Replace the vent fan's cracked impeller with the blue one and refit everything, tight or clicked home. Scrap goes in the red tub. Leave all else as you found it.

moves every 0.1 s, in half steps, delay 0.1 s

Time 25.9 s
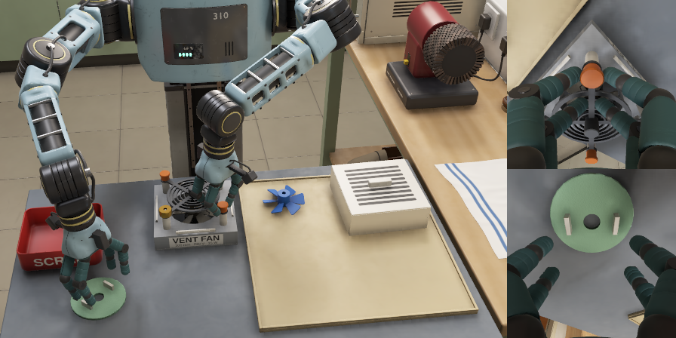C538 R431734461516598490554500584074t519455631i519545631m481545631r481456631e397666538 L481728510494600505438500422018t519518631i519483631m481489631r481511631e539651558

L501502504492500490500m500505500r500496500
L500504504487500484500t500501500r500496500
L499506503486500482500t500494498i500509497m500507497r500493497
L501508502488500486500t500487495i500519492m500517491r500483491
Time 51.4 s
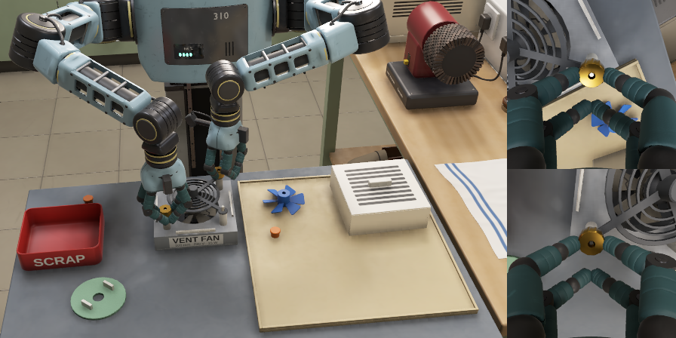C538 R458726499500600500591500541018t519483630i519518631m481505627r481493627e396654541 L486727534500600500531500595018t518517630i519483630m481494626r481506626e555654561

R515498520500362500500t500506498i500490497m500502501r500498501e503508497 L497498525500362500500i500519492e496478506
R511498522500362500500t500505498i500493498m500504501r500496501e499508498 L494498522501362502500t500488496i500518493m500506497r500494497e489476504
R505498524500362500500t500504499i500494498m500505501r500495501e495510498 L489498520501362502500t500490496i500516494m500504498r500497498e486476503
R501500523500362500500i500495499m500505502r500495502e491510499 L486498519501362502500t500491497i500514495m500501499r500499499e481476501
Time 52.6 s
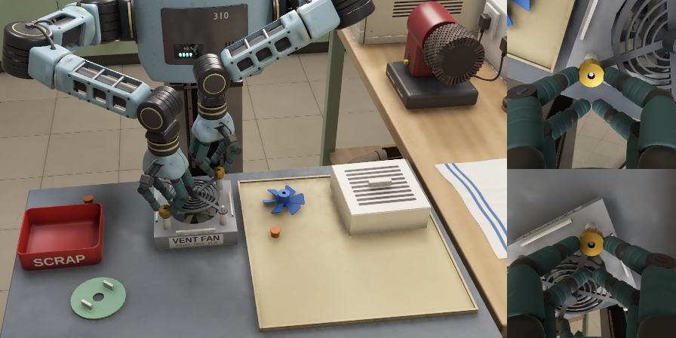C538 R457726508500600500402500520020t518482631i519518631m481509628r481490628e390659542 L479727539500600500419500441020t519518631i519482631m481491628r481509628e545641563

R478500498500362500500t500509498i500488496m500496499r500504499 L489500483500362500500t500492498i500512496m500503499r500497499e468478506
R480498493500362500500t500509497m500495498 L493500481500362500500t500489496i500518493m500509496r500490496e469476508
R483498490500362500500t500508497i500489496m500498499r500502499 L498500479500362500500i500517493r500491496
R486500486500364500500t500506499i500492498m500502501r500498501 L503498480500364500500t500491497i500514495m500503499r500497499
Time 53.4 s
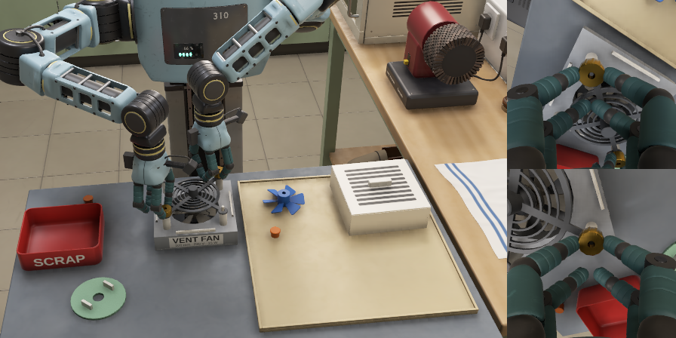C538 R451726504500600500490500401020t519482631i519518631m481511629r481488629e386663543 L478727532500600500567500426019t518518631i519482631m481492628r481508628e535633566

R508500482500362500500t500502500m500504501r500496501 L519500494500362500500t500497499i500505499m500495502r500505502
R509500484500378500500i500498499m500502500r500498500 L518498497500378500500t500497499i500504499m500497501r500503501
R503500497500456500500t500501500i500499500m500499500r500501500 L507498501500456500500t500499500i500501500m500501500r500499500
R497500508498544501500t500499500i500501500m500499500r500501500 L493500505500544500500t500501500i500499500m500502499r500498499
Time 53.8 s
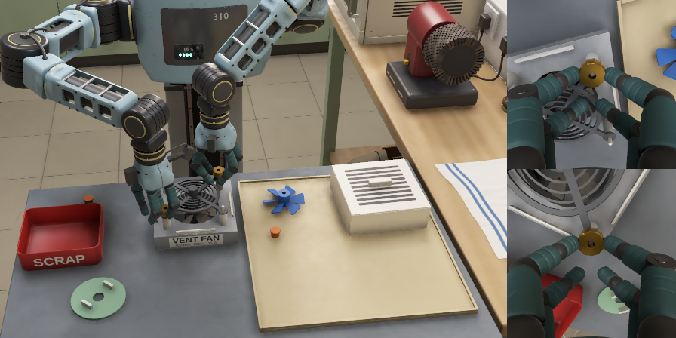C538 R452726500500600501562500422021t519481632i519518631m481514630r481485630e388664542 L481726531500600500600500494020t518519631i519482631m481488629r481512629e531628570

R492498518498608501500t500497500i500503500m500501500r500498500 L484500509500608500500t500503500i500497500m500499499r500501499
R494498522500630500500t500495500i500505500m500505500r500495500e488486507 L482500509500632500500t500504499i500495499m500496499r500504499
R499498524500636500500t500492499i500507499m500510500r500491500 L484500513498638501500t500507499i500492499m500489501r500511501
R503498525500638500500t500496500i500505500m500510501r500492501 L488500518498638501500t500505500i500495500m500489502r500512502
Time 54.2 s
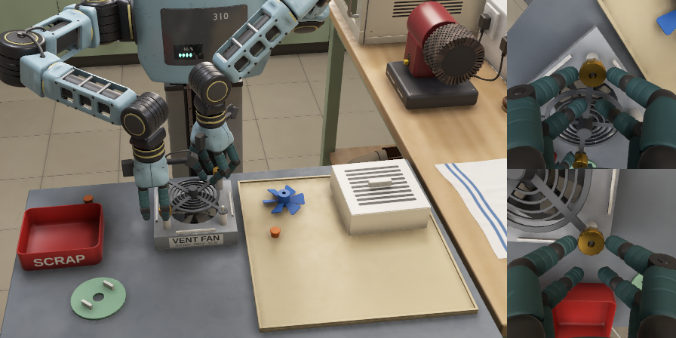C538 R451726503500600500508500400029t519477632i519522631m481516630r481483630e386663542 L479727532501600500579500439028t518523631i519478631m481487628r481513628e533631568

R510500524500638500500i500502500r500494501 L492498523500636500500t500502500m500491502r500510502e524524484
R513498521500638500500t500501500 L494498524500636500500t500499501m500494502e523524487
R516498519500638500500m500502500r500498500 L499498524500636500500m500496501e525524488
R517498517500638500500 L503500525500638500500e530528488
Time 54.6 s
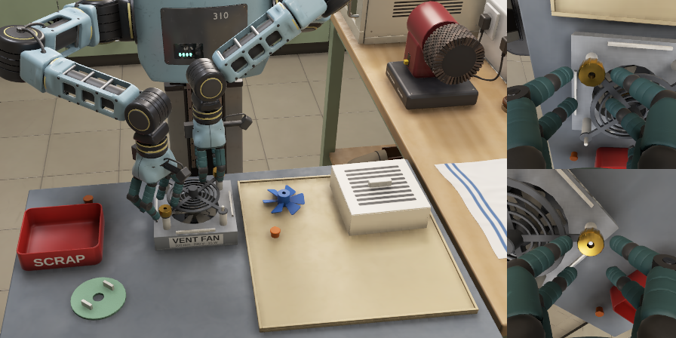C538 R453726506500600500431500427035t519474631i519526631m481524631r481476631e386661543 L477726535500600500508500400035t518526631i519474631m481476631r481524630e538635565

R522498511500638500500m500501500r500499500 L509500522500638500500r500501501e533526491
R522498506500638500500 L513500521498638501500
R522498502500638500500 L516500517498636501500
R521500498500638500500 L519500514500636500500
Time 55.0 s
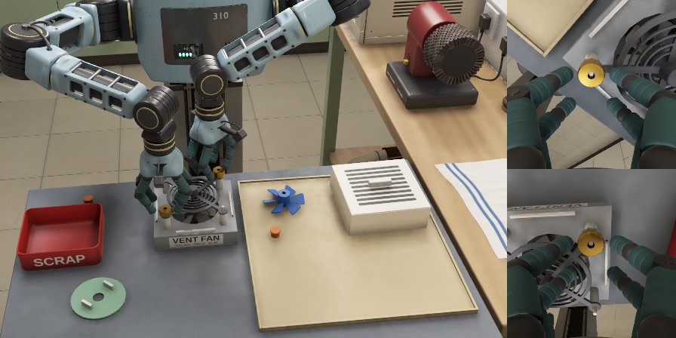C538 R456726508499600500400499502035t519475631i519525631m481525631r481475631e389659542 L478726539500600500431500428035t518525631i519474631m481475631r481525631e543639563

R521500494499638498500 L522500511500636500500
R520500490500636500500e526490494 L524500506500638500500e532524498
R516498485500636500500e527490493 L522498502500638500500
R511498485500638500500e524490495 L523500497500638500500
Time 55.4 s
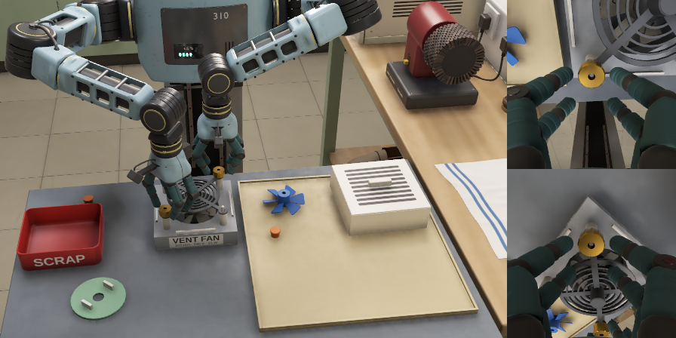C538 R460726506500600500435500576035t519475631i519525631m481525631r481475631e392658541 L482727540500600500400500503035t518525631i519474631m481475631r481525631e549644563

R506498483500638500500e518492497 L521500494498638501500
R503498480498638501500e517488500 L517500489498636501500
R498498479498638501500 L514500486497636499500
R493500481500638500500 L510498483499636498500
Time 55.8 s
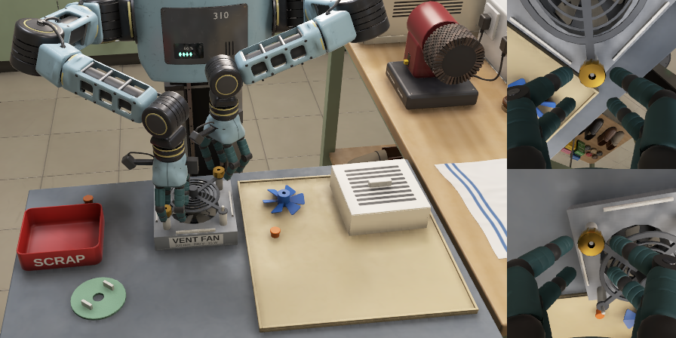C538 R461726502500600500513500599035t519475631i519525631m481525631r481475631e396656540 L485727538500600500435500576035t518525631i519474631m481475631r481525631e554648563

R487498484500636500500 L508498482499638498500
R484498487500636500500 L503498481500638500500e501522493
R483498490500636500500 L499500481500638500500e497520493
R481500495500638500500t500505500i500495500m500495500r500505500 L493500481500638500500t500494500i500505500m500505500r500494500e492520490
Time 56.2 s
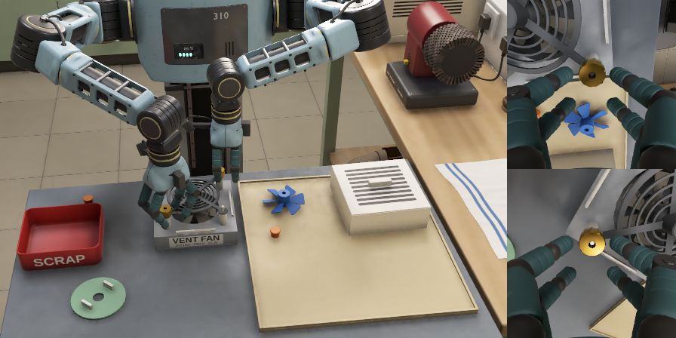C538 R459726499500600500582500557035t519475631i519525631m481525631r481475631e396655541 L486726535500600500513500599035t518525631i519474631m481475631r481525631e556653562

R480498497500638500500 L489500483500638500500e489522489
R478498500500630500500t500505500i500495500r500505500 L486500486500630500500t500494500i500505500m500505500r500494500e487518490
R486498503500590500500t500505500i500495500m500495500r500505500 L488500492498590501500t500496500i500505500m500505500r500496500
R493498503498546501500t500503499i500496499m500497499r500503499 L495500498498546501500t500498499i500502499m500502499r500497499
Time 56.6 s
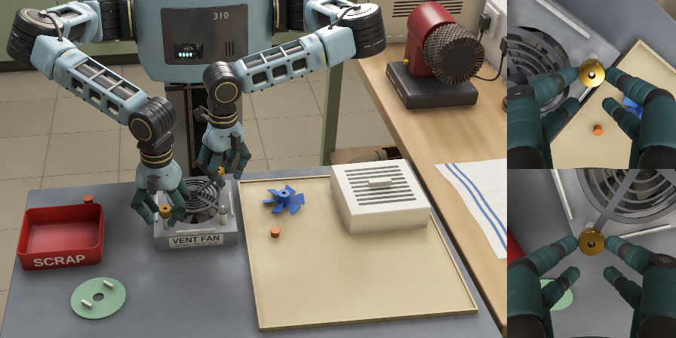C538 R455726498500600500598500480024t519480631i519521631m481521631r481480631e395652542 L484727532500600500581500559024t518519632i519479631m481480631r481519631e554656560

Rt500506498i500490497m500491497r500509497 Lt500494498i500507498m500507498r500492497
Rt500511496i500484494m500485494r500515494 Lt500489496i500513495m500513495r500486494
R501500502500500500500t500512495i500481492m500483493r500517493 L501498502500500500500t500487495i500518493m500517493r500483493
R501498502500492500500m500489495r500511495 L501498502500492500500
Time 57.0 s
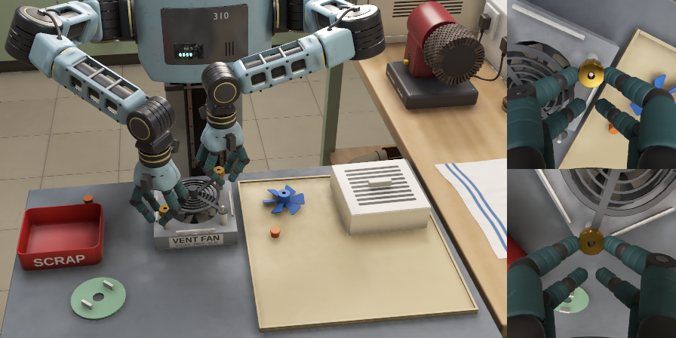C538 R455726498500600500595500468019t519482631i519518631m481509627r481491627e395651542 L484727531500600500587500549019t518517631i519482630m481489628r481509628e554657560

R507498501500454500500t500513496i500481493m500493498r500507498 L505498507500454500500t500489496i500516494m500505498r500495498
R515498500500410500500 L511498511500410500500t500493499i500508498m500497502r500503502
R521498504500378500500 L513498516500376500500t500493498i500509497m500498501r500502501
R523498508500366500500t500511496i500483493m500496498r500504498 L511498522500364500500m500499501r500501501e508478510
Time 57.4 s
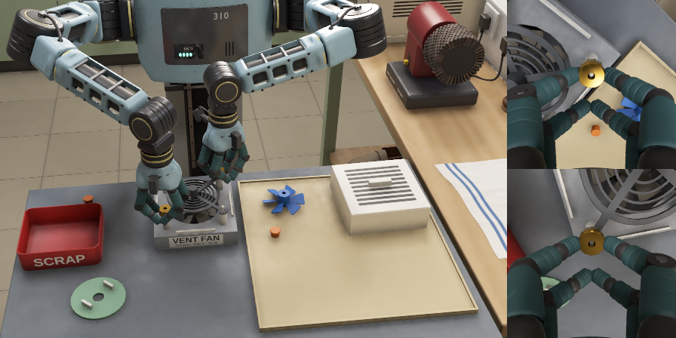C538 R456726498500600500600500501019t519483631i519518631m481506627r481494627e395652542 L485727532500600500567500574019t518518631i519482630m481492627r481507627e554656560

R520498511500362500500t500508498i500487496m500499500r500501500 L507498523500362500500i500508498m500499501r500501501e506478509
R517498517500362500500t500506498i500490497m500503501r500497501 L503498525500362500500t500494498i500507498m500498501r500502501e501474508
R515500520500362500500t500504499i500493498m500505502r500495502 L498498522500362500500t500495498i500506498m500497501r500503501e496476506
R511500522500362500500t500504499i500494498m500506502r500494502 L494498522500362500500t500496499i500504499m500496501r500504501
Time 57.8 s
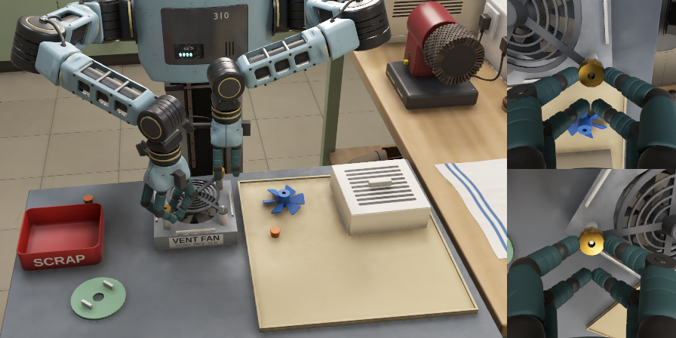C538 R460726500500600500567500575019t519482631i519518631m481508628r481492628e396655541 L486727536500600500490500599020t518518631i519482631m481490628r481508628e556653562

R505500524500362500500t500503499i500495499m500505502r500495502 L489498520500362500500i500503499m500496501r500504501
R503500523500362500500t500503499i500496499m500504501r500496501e494506500 L486498519501362502500t501494498i500506498m500499500r500500501
R499500524500362500500m500503501r500497501 L482498514501362502500t501491497i500510497m500504498r500495498
R494498522500364500500t500504499i500495498m500501500r500499500 L480498510501362502500i500511497m500506498r500494498e472474500
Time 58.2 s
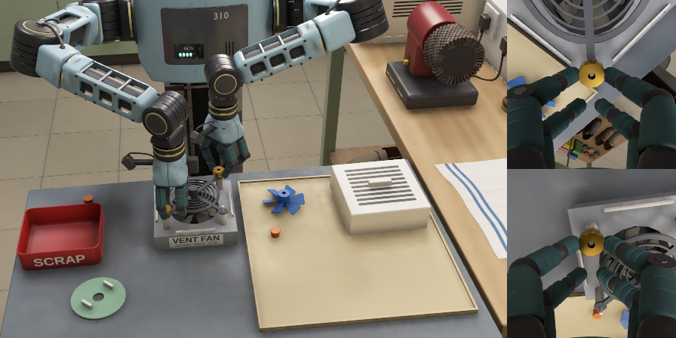C538 R461726504500600500489500599020t519482631i519518631m481513630r481487630e395657540 L484727539500600500419500559020t518518631i519482630m481487629r481511629e554649563

R489500522500364500500t500506498i500490497m500496499r500504499 L479498506500362500500t500491497i500511496
R486500519500362500500t500508497i500488496m500493497r500507497 L479498502500362500500t500492498i500510497m500502500r500499500
R483500516500362500500t500508497i500487495m500493497r500507497 L480498497500362500500t500494498i500507498m500498501r500502501
R481498512500362500500i500489496m500496499r500504499 L480498493500362500500t500495498i500505498m500496501r500504501
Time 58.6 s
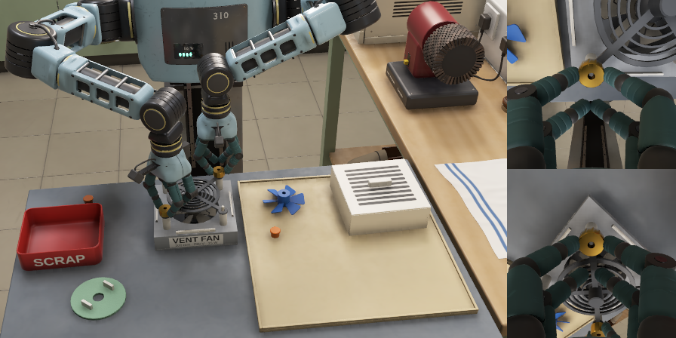C538 R459726507500600500419500558019t519482631i519518631m481510628r481490628e392658541 L481726540500600500402500479019t518517631i519482631m481491628r481507628e549644563

R479498506500362500500t499507498i500490496m500499500r500501500e479506506 L483498490500362500500t500496499i500504499m500495502r500505502e465474503
R477498503500362500500i500490497m500501501r500499501 L486498486500362500500t500497499i500503499m500495501r500505501e463474504
R478498498500362500500t500506499i500491497m500502501r500498501 L490498485500362500500t500496499i500506498m500498500r500502500e466474507
R480498493500364500500t500505499i500493498m500504501r500497501 L493498481500362500500t500495499i500507498m500501500r500499500e471476507
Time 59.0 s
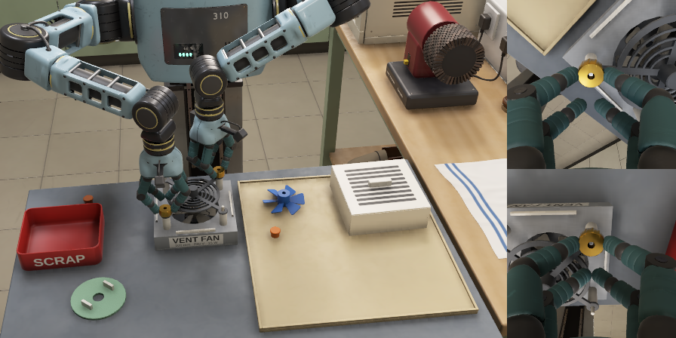C538 R455726508500600500402500479019t518482631i519518631m481508628r481492628e388660542 L478726538500600500450500413020t518518631i519481631m481487629r481512629e543640563

R483498490500364500500t500504499i500495498m500505501r500495501 L499498481500362500500t500492497i500511496m500506498r500494498e471476509
R486500486498362501500t500503499i500496499m500505501r500495501 L503498481498362501500t500490497i500514495m500509497r500491497
R489500483498362501500i500497499m500504501r500496501 L508498482498362501500t500491497i500512496m500506498r500494498
R493498481500362500500t500505498i500494498m500500501r500500501 L510498483500364500500t500493498i500509497m500500501r500500499
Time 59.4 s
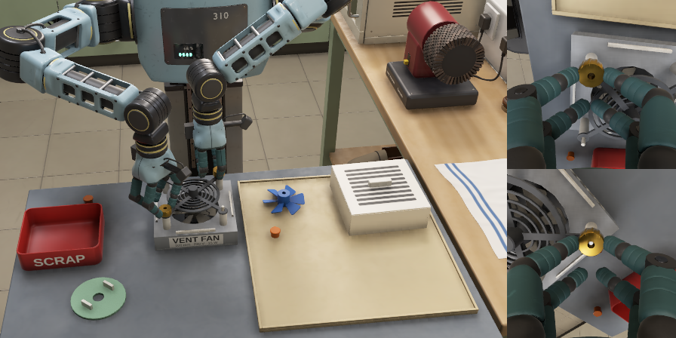C538 R452726505500600500450500413020t519482631i519518631m481513629r481487629e386661543 L477726534500600500531500405019t518517631i519482630m481492627r481506627e538635565

R497498482500362500500t500508497i500489496m500494498r500506498 L514498486500364500500t501495498i500506498m500496501r500504501
R503500480500362500500t500512496i500484494m500488496r500511496e513504495 L517498489500362500500t501496499i500505499m500495502r500505502
R507498480498362501500t500511496m500490496 L519498494500362500500t500497499i500504499m500495501r500505502
R509498484498378501500t500507497i500489496m500497498r500503498 L518498497500378500500t500498499i500503499m500497501r500503501
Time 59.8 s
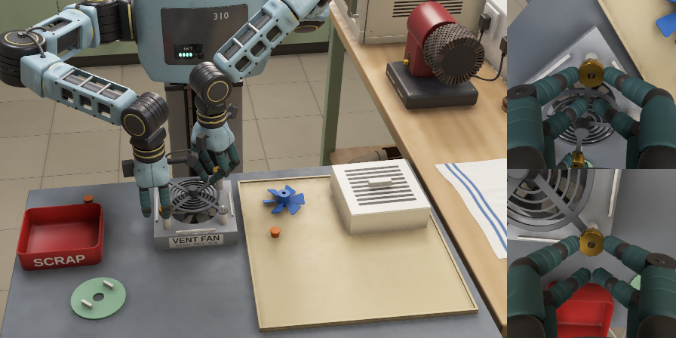C538 R452726502500600501531501405019t519483631i519518631m481507627r481493628e387663542 L480726531500600500591500459020t519518631i519482631m481489629r481510629e533631568

R503498497498458501500t500502500i500496499m500502501r500498501 L507500501500458500500t500499500i500501500m500501500r500499500
R497498510500548500500t500499500i500501500m500505501r500496501 L493500505500548500500t500501500i500499500m500502499r500498499
R493500520500614500500t500497500i500504500m500507501r500494501 L482500509500614500500t500503500i500497500m500499499r500500499
R494500524500638500500t500495500i500505500m500508501r500492501 L481500512500638500500t500504500i500495500m500496500r500504500
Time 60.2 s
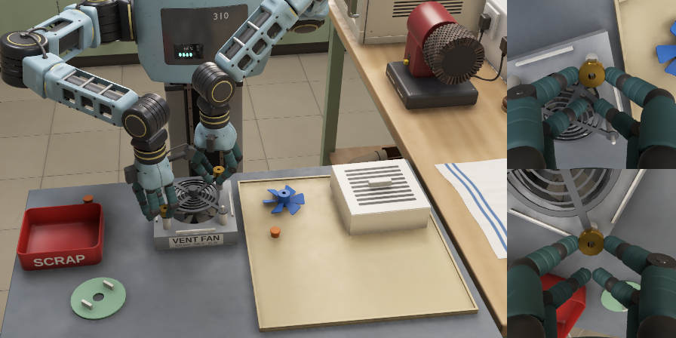C538 R452726501500600500546500411022t519481631i519519631m481510628r481491628e388664542 L480726531500600500597500474023t518520631i519481631m481488629r481510629e532628569

R499500524500644500500t500492500i500508500m500512502r500487502e490488506 L483498516498644501500t500507499i500492500m500490501r500512501
R503498525500644500500t500495500i500505500m500511502r500488502 L486498519498644501500i500496500m500490502r500512502
R510498524500644500500i500502500r500491502 L492498523498644501500t500502500m500491502r500510502
R513498523500644500500m500505501r500495501 L497500525500642500500r500506501e524526486
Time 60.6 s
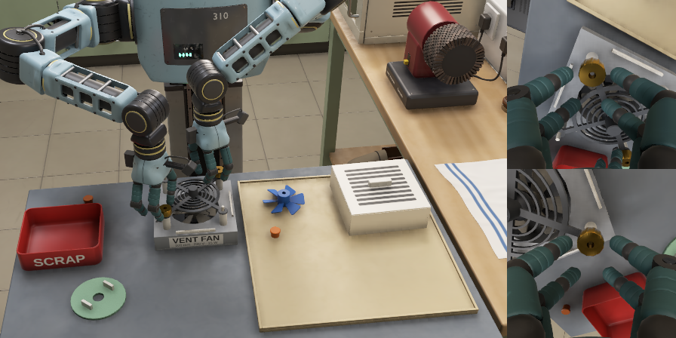C538 R452726505500600500462500408036t519474631i519526631m481521630r481479630e386662543 L477726534500600500542500409035t518527631i519475631m481479630r481520630e536634566

R518498519500644500500t500501500m500503501 L502500525500644500500r500504501
R520498513500644500500r500498500 L505500524500644500500m500498500
R523500510500644500500 L511500522500644500500
R524498506500644500500e522486495 L515500520500642500500m500499500
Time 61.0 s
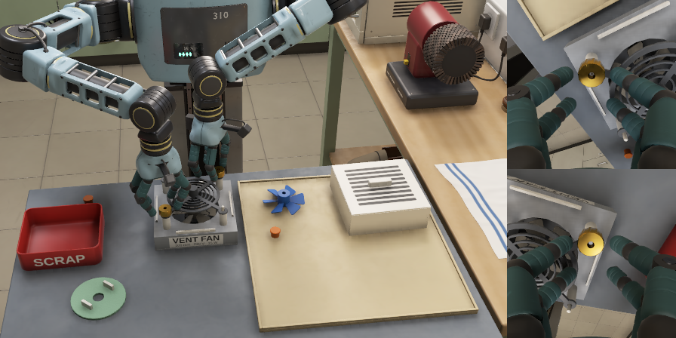C538 R455726507500600500405500470035t519475631i519526631m481525631r481475631e387661542 L477726537500600500458500409035t518526631i519475631m481475631r481525631e541638563

R523498499500644500500 L517498517500642500500e533524497
R521498494500644500500 L520498513498644501500e532522498
R520498490500644500500 L523498508498644501500
R516498487500644500500 L523500504500644500500
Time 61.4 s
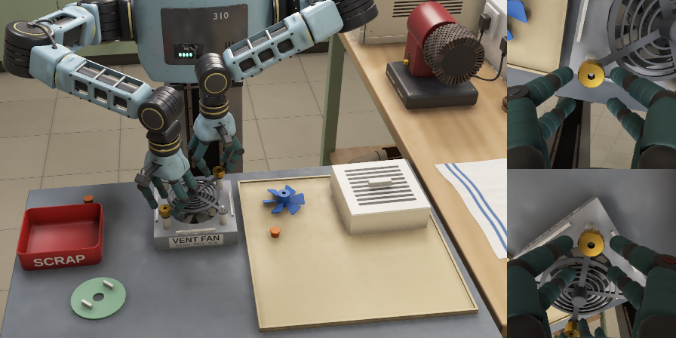C538 R458726507500600500416500554035t519475631i519526631m481525631r481474631e391658541 L480726540500600500403500474035t518526631i519475631m481475631r481525631e547643563

R513500484500644500500 L523500499500644500500
R507500480498644501500t499505500i500495500m500495500r500504500 L521500494500644500500t500495500i500505500m500504500r500495500e526526500
R504498479498644501500 L520500490498644501500
R501498480500636500500t500505500i500495500m500495500r500504500 L516500487497636499500t500495500m500504500r500495500
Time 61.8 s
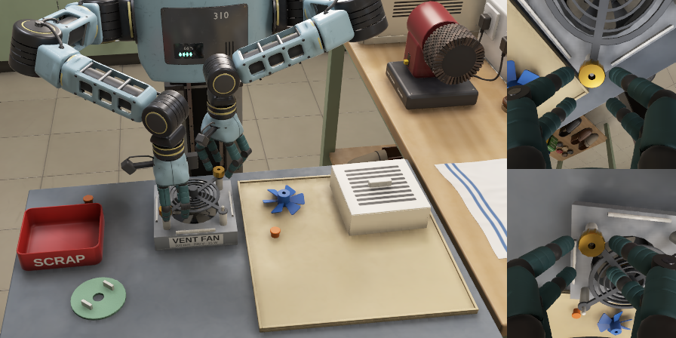C538 R461726503500600500488500599030t519477631i519523631m481523631r481476631e395657541 L484726539500600500418500558030t518523631i519477631m481476631r481523631e553648563

R497498488500596500500t500505500i500495500m500495500r500504500 L511498491499594498500t500495500i500504500m500504500r500495500
Ri500496500r500504500 L505500496500548500500i500504500m500504500
Rt500500501i500499500r500504500 Lt500498500i500502500m500502500
Rt500504499i500493498m500494498r500505499 L501500502t500494498i500507498m500507498r500493498
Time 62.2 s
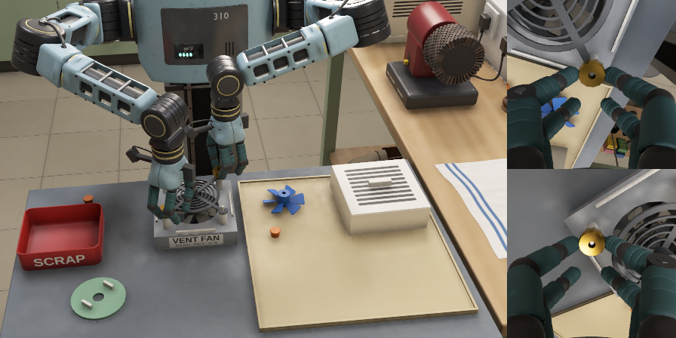C538 R460726501500600500540500592022t518481631i519520631m481518631r481481631e396656540 L486726537500600500459500591022t519519632i519481631m481481631r481518631e555651562

Rt500509496i500485495m500487495r500512496 Lt500490496i500515494m500513495r500486494
R501500504500492500500t500513494i500480492m500483492r500516493 L501500502499492498500t500487494i500519492m500516493r500484492
R502498510500452500500t500511495i500482493m500488495r500511495 L497498508500452500500t500488495m500512495r500488494
R503498518500406500500t500512496i500482493r500506498 L491498515500406500500t500486495i500519493m500508497r500492497e487480501
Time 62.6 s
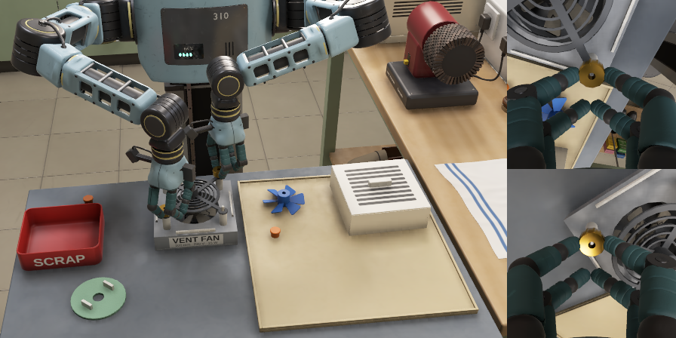C538 R460726501500600500537500593019t518483630i519518631m481505626r481492627e396656540 L486727538500600500456500590019t519518630i519482630m481493626r481505626e556651562

R501498523500372500500m500496499 L485498517500372500500r500494498e481474501
R497498525500360500500i500481493m500495498r500505498 L482498514500358500500e474472500
R493498525500356500500t500511497i500483494m500496499r500504499 L478498511500356500500e474476500
R487498522500356500500t500510497i500485495m500498500r500502499 L478498505500356500500e470476499
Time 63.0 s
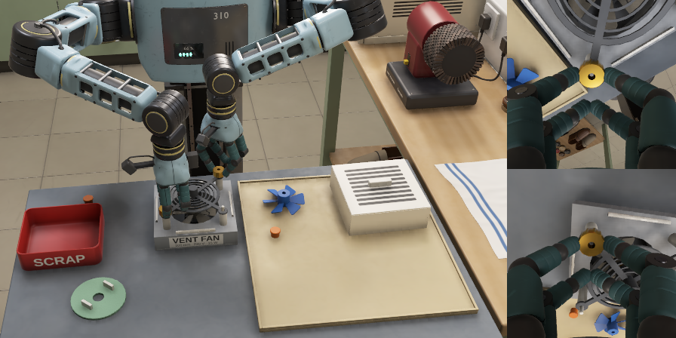C538 R460726505500600500464500593019t518483631i519518631m481505627r481492627e394658541 L483726540500600500407500536019t518518630i519482630m481493627r481505626e553647563

R483498517500356500500t500508498i500488496m500501501r500499500 L478498500500356500500t500488496i500517493m500505498r500495498e468476500
R480498515500356500500t500507498i500491497m500503501r500497501 L479498496500356500500t500489497i500516494m500504499r500496499e466476501
R478498509500356500500t500505499i500493498m500505502r500495502 L479498491500356500500i500515494m500503499r500497499e467476503
R478498505500356500500t500504499i500495499m500506502r500495502 L482498488500354500500t500490497i500514495m500502499r500498499e467476503
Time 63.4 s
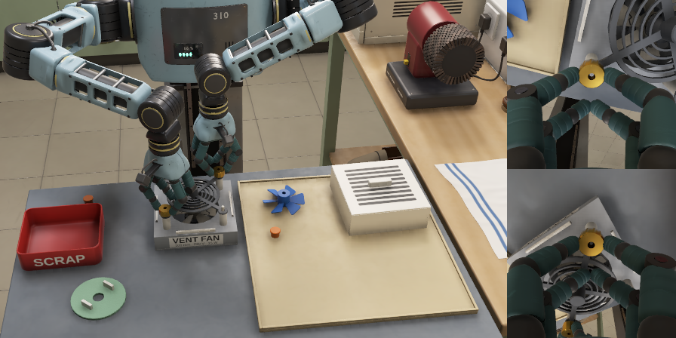C538 R457726507500600500405500532020t519482631i519518631m481507628r481490628e391659541 L479726540500600500412500452019t518518631i519482630m481493627r481505627e547643563

R478498500500356500500i500496499m500505502r500495502 L487498484500356500500t500492497i500512496m500499500r500501500e467476505
R479500496500356500500t500504499i500496499m500504501r500496501 L491498482500356500500t500494498i500509497m500497501r500503501
R481500490500356500500t500503499i500497499m500503501r500497501 L496498480498356501500t501496499i500507498m500495502r500505502
R482498488500356500500e493504503 L501498480498356501500
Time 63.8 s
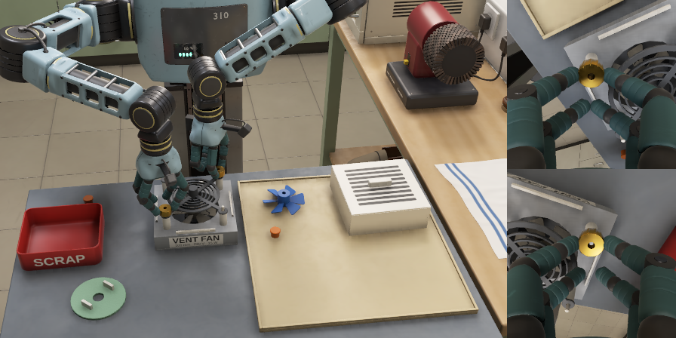C538 R454726507500600500415500448020t519482631i519518631m481512630r481485630e387661542 L477726536500600500481500402020t518518631i519482631m481491628r481507627e541638563

R487498484500356500500t500505499i500494498m500499500r500501500 L507498480500356500500t500494498i500509497m500499500r500501500
R493498481500356500500t500507498i500491497m500496498r500504498 L510498481500356500500
R496498480500356500500i500490497m500495498r500505498 L515498483500356500500i500510497m500502499r500498499e472470516
R501500480498356501500t500506498i500492497m500497499r500503499 L516498487500356500500t500492498i500512496m500503499r500497499
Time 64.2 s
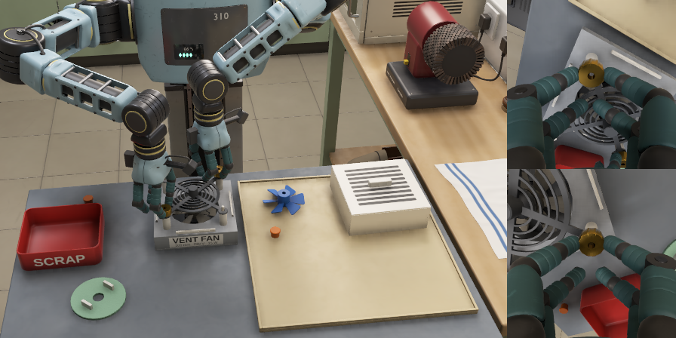C538 R452726504500600501486501401020t519482631i519518631m481511629r481486629e386662543 L478726533500600500564500423020t518518631i519481631m481489628r481509628e537634565

R507500480498356501500t500505498i500493498m500500501r500499500 L521498494500356500500t500491497i500514495m500505498r500495498
R510498483498364501500t500504499i500494499m500502501 L521498498500364500500
R508498488500404500500i500495499m500503501r500496501 L515498500500406500500t500492497i500512496m500501500r500499500
Rt500504499r500498501 L507496501500452500500t500493498i500510497m500498501r500502501
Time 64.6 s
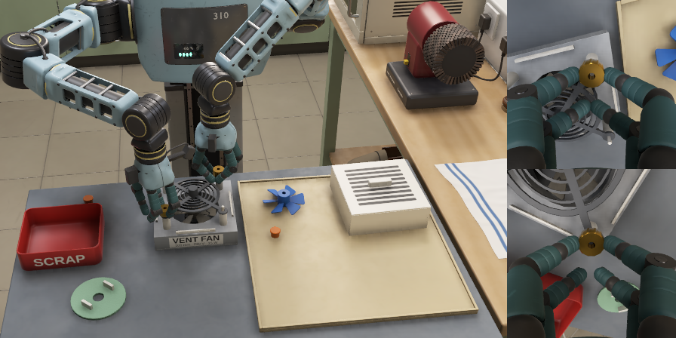C538 R453726500500600500565500424020t519482631i519518631m481511629r481487629e388664541 L482726531500600500600500497019t518518631i519482631m481492627r481506627e532628569

R502488499r500498501 L503488501t500494498i500509497m500497501r500503501
R501478502 L501478502i500508497m500497501r500503501
R501464502 L501466502t501495499i499507498m500497501r500503501
R499460503 L501460502t501494498i499509497m500499500r500501500
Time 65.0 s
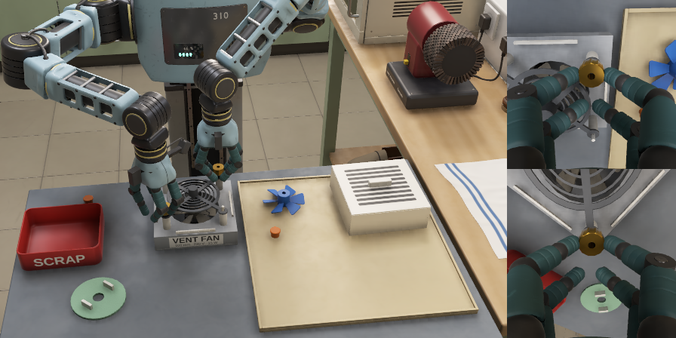C538 R453724499500600500574500432020t519482631i519519632m481512630r481485630e389664541 L482724531500600500600500509020t518518631i519481631m481489628r481509628e531626571

R501470502 L501470504t500493498i499512496m500503499r500498499
R501484502 L501484502t500492498r500497499
Li499513496m500504499r500496499
Lr500498500
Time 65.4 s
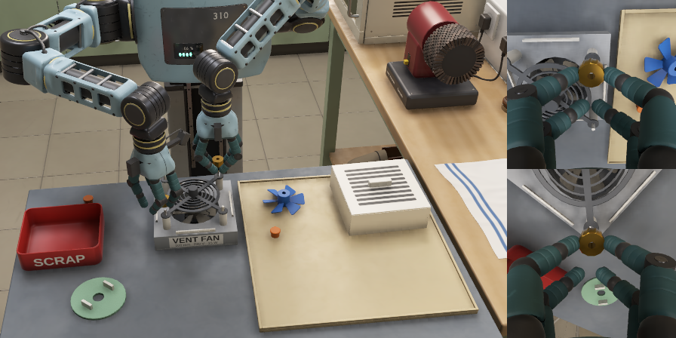C538 R453719499500600500573500432020t519482631i519519632m481512630r481485630e389662541 L482719531500600500600500509020t519518631i519482631m481491628r481508627e532624573

R501498504 Lt500494498i499510497m500499501r500501501
Lt500495498i500507497m500496501r500504501
Lt500496499i500506498m500494502r500505502
R501498504 L501498504t500497500i500505499m500494502r500505502
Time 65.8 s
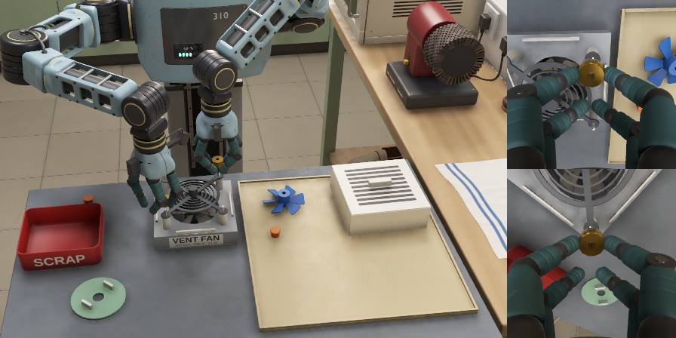C538 R453719500500600500573500432020t519482631i519519632m481512630r481485630e389662541 L482719531500600500600500509020t519518631i519481631m481490628r481509628e532624573

R501498504 L501500504t500497499m500496501
Li500506498m500499500
L501500504t500497499i500505498m500499500r500502500
L501498504m500499500
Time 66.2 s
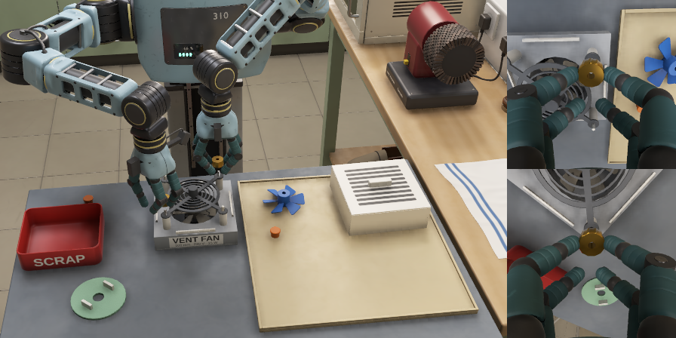C538 R453719500500600500573500432020t519482631i519519632m481512630r481485630e389662541 L482720531500600500600500509021t519518631i519481631m481486630r481512630e532624573

Lt500495498i500509497m500502499r500497499
Lt500492498i500512496m500506498r500493498
R496498491500518500500 L515498494500506500500t500491497i500515495m500509497r500491497
R488498470500550500500e510492498 L539498480500518500500t500491497m500508497r500493497
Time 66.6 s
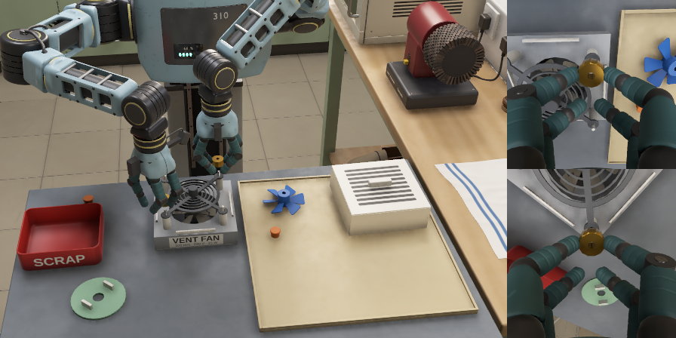C538 R453719500500600500573500432020t519482631i519519632m481512630r481485630e389662541 L482719531500600500600500509020t519518631i519481631m481488629r481509629e532624573

R482500455500582500500 L569500462500536500500t500493497i500512496m500502499r500498499
R483502453500604500500 L593500447501556502500t500495498i500509497m500497501r500503501e589544479
R485506458501612502500 L609500439498574501500t500496499i500507498m500495502r500505502e611568477
R488512466499614503500 L616500436498588501500t500496499i500506498m500495502r500505502
